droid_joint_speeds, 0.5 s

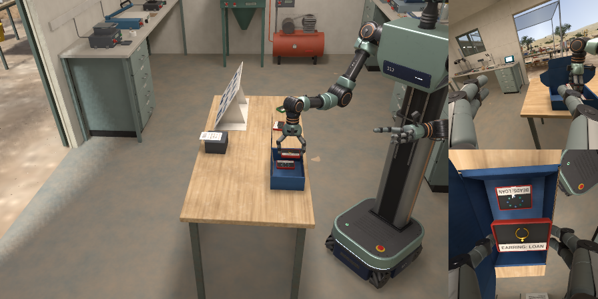R joints 27 1 78 8 -99 -137, 579 -219 925, 10 12 -99, -75 66 1, 85, tips 0 -53 145, 12 49 146, -12 49 147. L joints -35 10 139 67 -24 18, 435 147 1144, 88 -47 0, -45 -85 -28, 115, tips 0 67 145, 12 -66 146, -12 -66 146. Torso joints 830. Base. Camera 1664 827 1955, -46 -69 -56, -82 58 -4

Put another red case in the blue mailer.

[0.12, -0.02, -0.58, -0.02, 0.47, -0.06, 0.44, 0.000, 0.000, 0.000, 0.000, 0.000, 0.000, 0.000, 0.000, 0.000, 0.00, 0.01, 0.00, 0.01, 0.01, 0.01, 0.08, 0.000, 0.000, 0.000, 0.000, 0.000, 0.000, 0.000, 0.000, 0.000, 0.000, 0.000, 0.000, 0.000]
